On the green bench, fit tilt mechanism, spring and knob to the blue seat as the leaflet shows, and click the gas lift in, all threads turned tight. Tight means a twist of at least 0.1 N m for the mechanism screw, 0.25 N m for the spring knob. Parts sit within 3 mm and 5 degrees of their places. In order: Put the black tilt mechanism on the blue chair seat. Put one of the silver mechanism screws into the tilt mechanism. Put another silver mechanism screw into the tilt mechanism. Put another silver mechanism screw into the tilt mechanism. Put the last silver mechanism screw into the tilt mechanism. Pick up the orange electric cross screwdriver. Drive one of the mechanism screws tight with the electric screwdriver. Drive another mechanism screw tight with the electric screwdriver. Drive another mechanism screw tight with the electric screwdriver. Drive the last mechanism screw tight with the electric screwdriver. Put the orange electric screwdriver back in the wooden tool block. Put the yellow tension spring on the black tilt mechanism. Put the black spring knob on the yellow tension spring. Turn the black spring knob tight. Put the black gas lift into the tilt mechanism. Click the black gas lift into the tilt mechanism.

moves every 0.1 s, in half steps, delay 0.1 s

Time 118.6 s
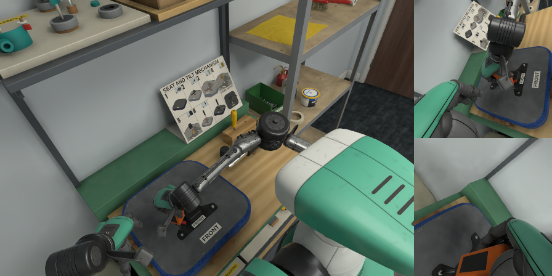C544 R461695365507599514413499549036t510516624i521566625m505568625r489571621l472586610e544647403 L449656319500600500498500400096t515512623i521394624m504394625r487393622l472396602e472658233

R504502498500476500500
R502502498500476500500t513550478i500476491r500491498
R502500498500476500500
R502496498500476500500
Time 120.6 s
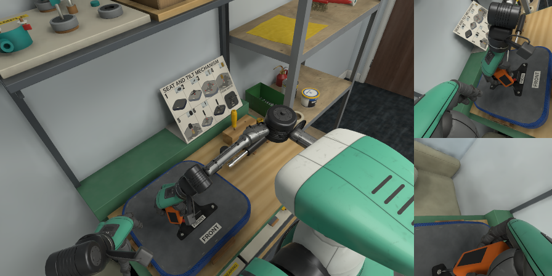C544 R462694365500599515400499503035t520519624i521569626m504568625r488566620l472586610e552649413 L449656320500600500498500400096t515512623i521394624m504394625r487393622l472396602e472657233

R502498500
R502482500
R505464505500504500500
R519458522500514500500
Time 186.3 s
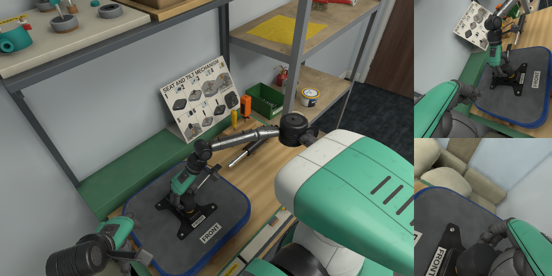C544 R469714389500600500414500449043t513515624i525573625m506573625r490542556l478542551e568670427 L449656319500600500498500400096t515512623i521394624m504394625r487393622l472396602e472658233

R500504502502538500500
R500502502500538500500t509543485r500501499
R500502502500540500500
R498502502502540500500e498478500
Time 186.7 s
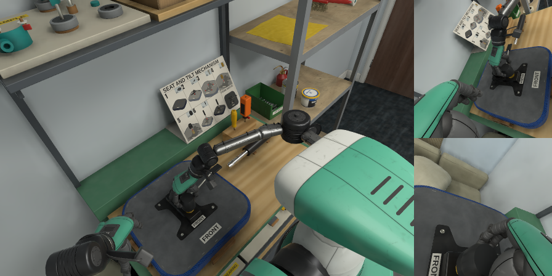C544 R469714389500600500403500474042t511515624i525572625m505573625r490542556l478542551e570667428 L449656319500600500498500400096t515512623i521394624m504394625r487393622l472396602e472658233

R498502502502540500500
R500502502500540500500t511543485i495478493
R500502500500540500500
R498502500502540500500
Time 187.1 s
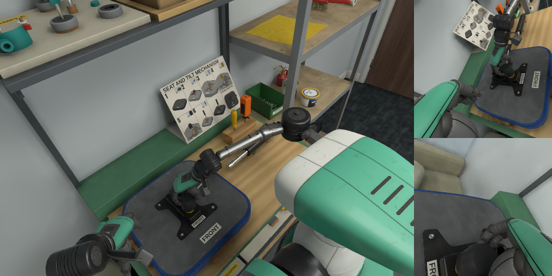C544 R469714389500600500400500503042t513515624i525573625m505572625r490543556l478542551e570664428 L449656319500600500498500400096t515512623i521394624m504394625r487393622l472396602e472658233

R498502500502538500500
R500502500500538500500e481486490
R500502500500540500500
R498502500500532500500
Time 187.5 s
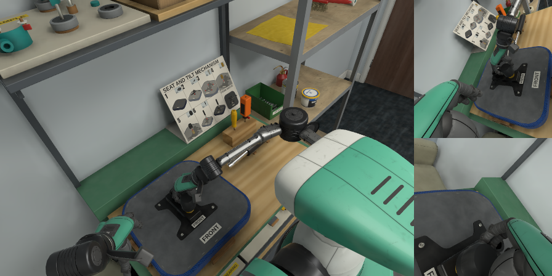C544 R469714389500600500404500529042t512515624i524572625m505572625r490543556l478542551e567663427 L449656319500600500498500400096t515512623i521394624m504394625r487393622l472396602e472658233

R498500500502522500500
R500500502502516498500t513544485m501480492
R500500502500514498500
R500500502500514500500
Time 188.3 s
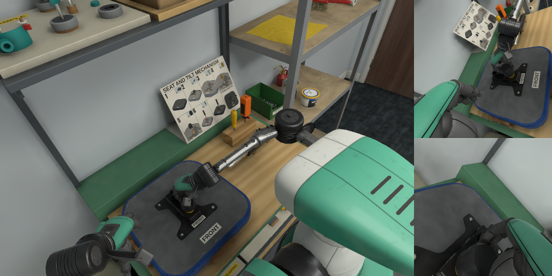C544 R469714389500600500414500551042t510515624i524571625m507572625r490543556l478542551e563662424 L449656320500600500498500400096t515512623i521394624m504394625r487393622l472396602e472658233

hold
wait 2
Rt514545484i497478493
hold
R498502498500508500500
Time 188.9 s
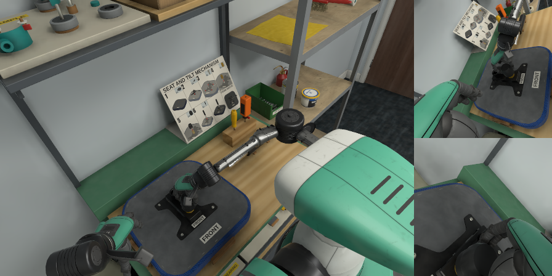C544 R469714390500600500413500549042t512514624i524572625m507572625r490543556l478542551e564662424 L449656320500600500498500400096t515512623i521394624m504394625r487393622l472396602e472658233

R498502498500514500500
R498502498500516500500t516545484
R498502498500514500500
R498502498500510500500
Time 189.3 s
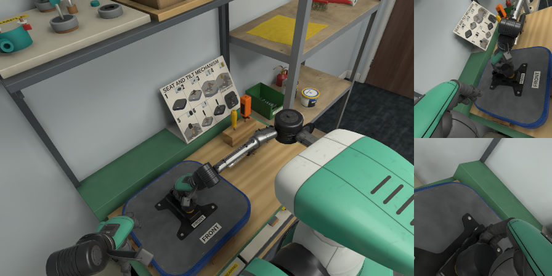C544 R469714390500600500416500554042t511515624i525572625m507572625r490543556l478542551e562662424 L449656320500600500498500400096t515512623i521394624m504394625r487393622l472396602e472658233

hold
hold
R500502500500500500500t518545484i496478493
hold
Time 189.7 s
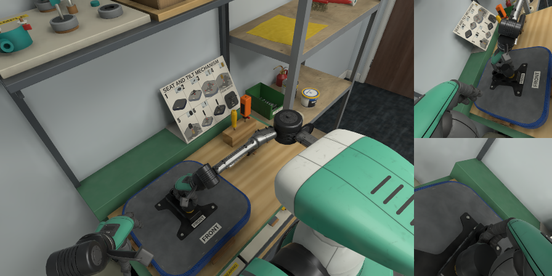C544 R469714390500600500417500556042t511515624i525572625m507572625r490543556l478542551e562663423 L449656320500600500498500400096t515512623i521394624m504394625r487393622l472396602e472658233

hold
R498502498
Rt515537490i497482495m499484494
Rt506515498i498493498m500494498
Rt500499500i500501500m500501500
Rt500499500m500501500
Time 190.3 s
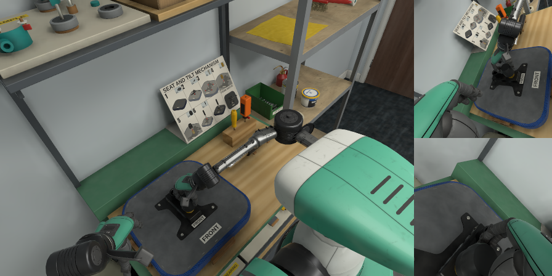C544 R469714390500600500417500555044t512514624i524572625m507572625r490543556l478542551e562663424 L449656320500600500498500400096t515512623i521394624m504394625r487393622l472396602e472658233

Rt501499500i500502500m500501500
Rt502499500i500502500m500502500
Rt502496500i500505500m500505500r500500501l500500501
Rt503494500i500510501m500511500r500500503l501498503
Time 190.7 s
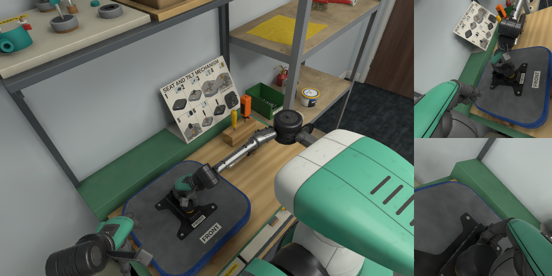C544 R469714390500600500417500556049t512511624i524575625m507575625r490543556l478542551e562663423 L449656319500600500498500400096t515512623i521394624m504394625r487393622l472396602e472658233

Rt503497500i500508500m500509500r500499504l501497504
Rt502500500i499505500m500505500r500498507l500499504
R502500500t501501500i499503500m500502500r500499504l500499502
R500484500500502500500t500499500i499504500m499503500r500501503l500500502
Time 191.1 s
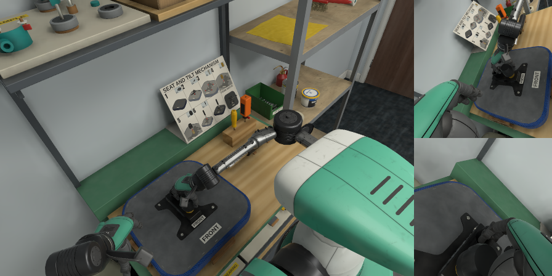C544 R469714389500600500417500556061t515508624i524583625m507584625r490541562l478540555e562663423 L449656319500600500498500400096t515512623i521394624m504394625r487393622l472396602e472658233

R500464500500504500500i500503500r500500502
R498456500t500499500r500500502l500500502
R500460500
R500476500r500500502l501500502
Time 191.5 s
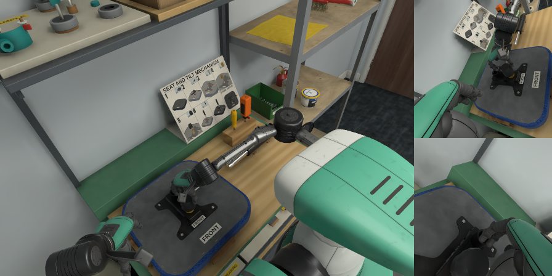C544 R469707389500600500418500558065t514507624i524586625m506587625r490541564l478539557e562660423 L449656319500600500498500400096t515512623i521394624m504394625r487393622l472396602e472658233

Rr500499501
Rr500499501
Rl500500501
R502502500t500499500i500502500m500502500
R512504514
R528506532500502500500
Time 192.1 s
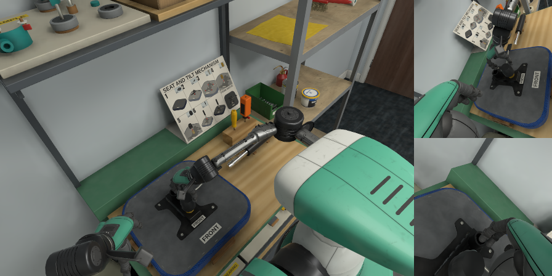C544 R469705389500600500418500558065t515507624i524587625m506587625r490540566l479539559e562659423 L449656320500600500498500400096t515512623i521394624m504394625r487393622l472396602e472658233

R546510554e555496531
R558510569500504500500e574494537
R567510579
R571512581500504498500
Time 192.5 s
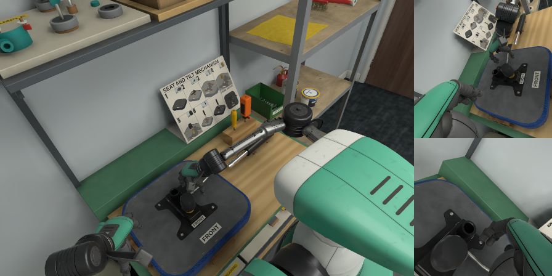C544 R477706400500600500419500559067t515506624i524588625m506589625r490540566l478539560e572659429 L449656319500600500498500400096t515512623i521394624m504394625r487393622l472396602e472658233

R571514583500504498500
R569512583500504500500e592502519
R569512583500504500500e593500513
R571512583500504500500e592500507
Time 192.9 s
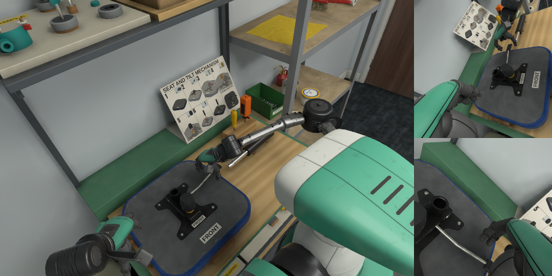C544 R492708417500600500421500561067t515506624i524588625m506589625r490540566l478539560e592661435 L449656320500600500498500400096t515512623i521394624m504394625r487393622l472396602e472658233

R571512581500504498500
R569512583500504498500
R569510583500504500500
R571514583498506500500
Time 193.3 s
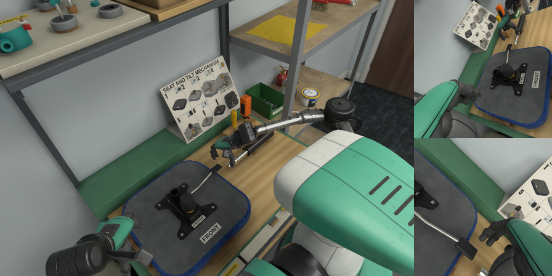C544 R507710435500600500423500564067t515506624i524588625m506589625r490540566l478539560e611662435 L449656320500600500498500400096t515512623i521394624m504394625r487393622l472396602e472659234

R571514581e571498482
R569512583500504500500
R569510583502504500500
R571516581500504498500
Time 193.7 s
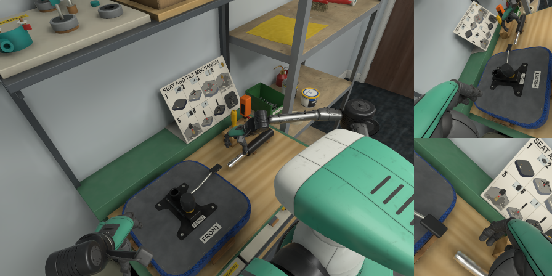C544 R521712453500600500425500566067t515506624i524588625m506589625r490540566l478539560e626663432 L449656320500600500498500400096t515512623i521394624m504394625r487393622l472396602e472658233

R569512583500504500500
R569512583500504500500
R569512583500504500500
R569512583500504500500
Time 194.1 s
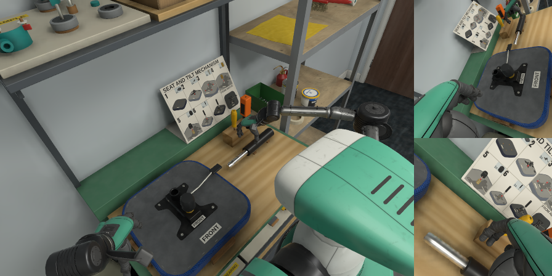C544 R536715471500600500427500568067t515506624i524588625m506589625r490540566l478539560e635664428 L449656320500600500498500400096t515512623i521394624m504394625r487393622l472396602e472658233

R569512583500506500500
R569512583
R569512581502504500500
R569512581502504500500
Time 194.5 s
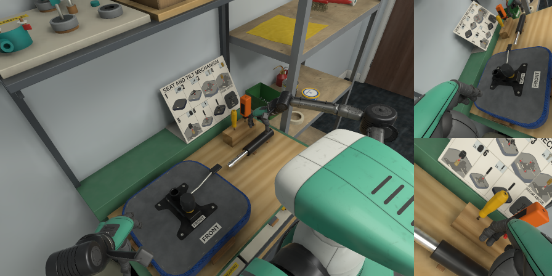C544 R550717488500600500429500570067t515506624i524588625m506589625r490540566l478539560e639664426 L449656319500600500498500400096t515512623i521394624m504394625r487393622l472396602e472658233

R564516574500504500500
R555524565500504500500
R539536545
R523544527e494500503
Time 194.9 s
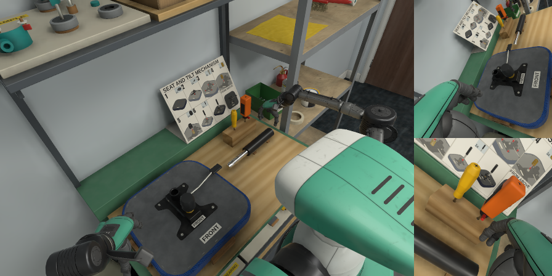C544 R564720504500600500431500572067t515506624i524588625m506589625r490540566l478539560e639665426 L449656320500600500498500400096t515512623i521394624m504394625r487393622l472396602e472658233

R511548511
R503542504
R502530500
hold
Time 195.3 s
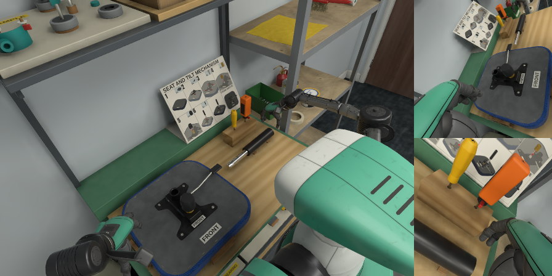C544 R567729508500600500431500573067t515506624i524588625m506589625r490540566l478539560e637666427 L449656320500600500498500400096t515512623i521394624m504394625r487393622l472396602e472658233

hold
hold
hold
R494520503
R487538507
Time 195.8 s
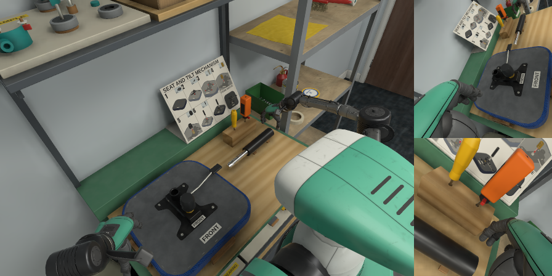C544 R567730508500600500431500573067t515506624i524588625m506589625r490540566l478539560e637667427 L449656319500600500498500400096t515512623i521394624m504394625r487393622l472396602e472658233

R485548506
R489548507
R496546503
R500542502
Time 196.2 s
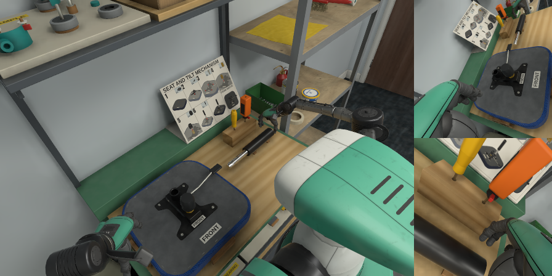C544 R564739509500600500431500573067t515506624i524588625m506589625r490540566l478539560e633669429 L449656320500600500498500400096t515512623i521394624m504394625r487393622l472396602e472658233

R502538500
R500536500
R500522500
R500510500
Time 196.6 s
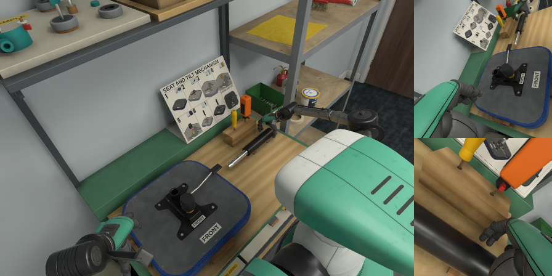C544 R564747509500600500431500573067t515506624i524588625m506589625r490540566l478539560e630672430 L449656319500600500498500400096t515512623i521394624m504394625r487393622l472396602e472658233

hold
Rt500504500i500497500m500497500
Rt500506500i500495500m500495500
Ri500495500
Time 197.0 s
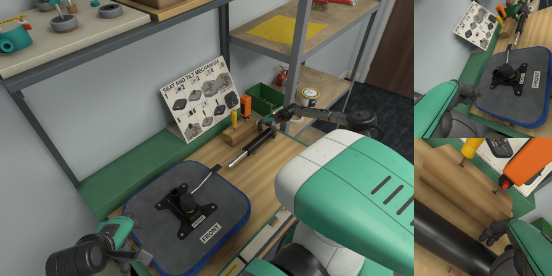C544 R564748509500600500431500573065t515507624i524587625m506587625r490540566l478539560e630672430 L449656319500600500498500400096t515512623i521394624m504394625r487393622l472396602e472658233

Rt500505500i500495500m500495500
Rt500504500i500495500m500495500
Rt500504500i500495500m500495500
Rt500504500i500495500m500495500
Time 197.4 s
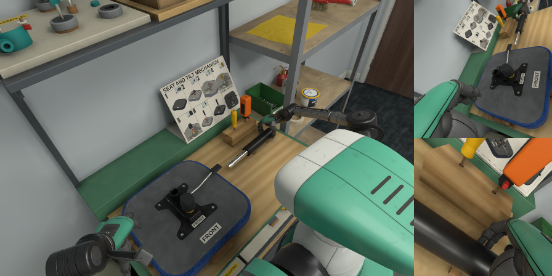C544 R564748509500600500431500573053t515513624i524580625m506581625r490540566l478539560e630672430 L449656320500600500498500400096t515512623i521394624m504394625r487393622l472396602e472658233

Rt500499500i500495500m500495500
Ri500495500m500495500
Ri500495500m500495500
Rt501508499i500497499m500497499
Rt502524496i499491498m500491497r500500498l501500498
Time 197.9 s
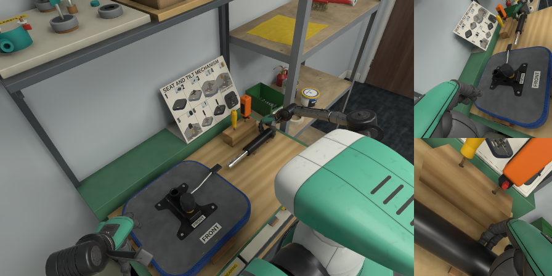C544 R564748510500600500431500573047t515512624i524574626m506575626r490540566l478539560e630672430 L449656320500600500498500400096t515512623i521394624m504394625r487393622l472396602e472658233

Rt503538490i498484496m500485494r500500497
Rt504540488i498481495m500483493l501500497
Rt504540488i498479495m500480493r500500497
Rr500500497l501500498
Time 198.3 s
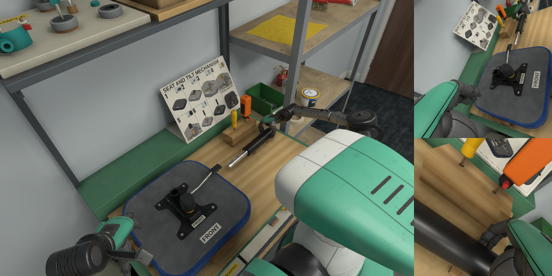C544 R564748509500600500431500573043t515516624i524574625m506574625r490540563l479539557e630672430 L449656320500600500498500400096t515512623i521394624m504394625r487393622l472396602e472658233

Rl500500498
Rr500500497l500500498
hold
R500498498r500501497l500501498
R498480496
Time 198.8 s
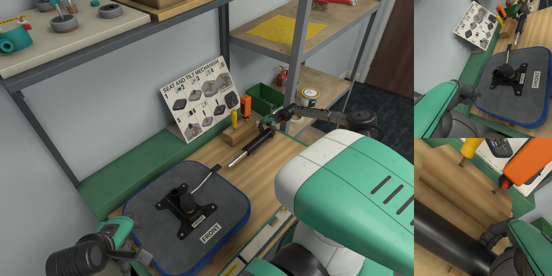C544 R564748510500600500432500573043t515516624i524574625m507574625r490540559l479539554e630672430 L449656320500600500498500400096t515512623i521394624m504394625r487393622l472396602e472658233

R495454495
R487426490t503540487r500501498l500501498
R482406484
R476398479500500500500e519468494
